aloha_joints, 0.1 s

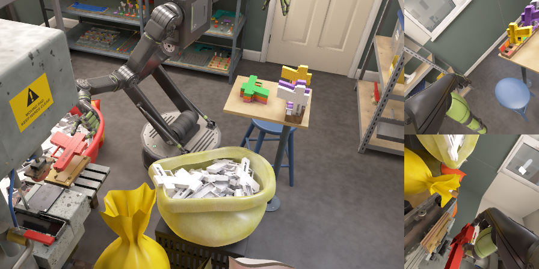R joints -24 25 98 85 83 -58 -139, 58 -812 100, 19 -95 -23, 98 20 -1, 25, tips 15 19 124, 15 73 125, 6 45 63, -10 43 56, -22 42 51. L joints 90 89 -60 131 85 -85 42, 364 339 262, 0 0 -100, -100 0 0, 96, tips 15 12 123, 21 -106 124, 4 -106 125, -13 -107 122, -28 -104 102. Torso joints 332. Base. Camera 899 -1493 975, -34 68 -65, 88 48 4
[1.571, 1.555, -1.046, 2.293, 1.484, -1.488, 0.740, 1.00, 0.015, 0.012, 0.123, 0.021, -0.106, 0.124, 0.004, -0.106, 0.125, -0.013, -0.107, 0.122, -0.028, -0.104, 0.102, -0.413, 0.435, 1.708, 1.475, 1.444, -1.006, -2.418, 0.27, 0.015, 0.019, 0.124, 0.015, 0.073, 0.125, 0.006, 0.045, 0.063, -0.010, 0.043, 0.056, -0.022, 0.042, 0.051, 0.332, 0.000, 0.000, 0.000]

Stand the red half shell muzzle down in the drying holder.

[1.571, 1.554, -1.046, 2.293, 1.484, -1.488, 0.740, 1.00, 0.015, 0.012, 0.123, 0.021, -0.106, 0.124, 0.004, -0.106, 0.125, -0.013, -0.107, 0.122, -0.028, -0.104, 0.102, -0.410, 0.436, 1.688, 1.502, 1.418, -0.997, -2.369, 0.11, 0.015, 0.030, 0.122, 0.016, 0.062, 0.123, 0.006, 0.044, 0.063, -0.010, 0.044, 0.056, -0.021, 0.041, 0.052, 0.332, 0.000, 0.000, 0.000]
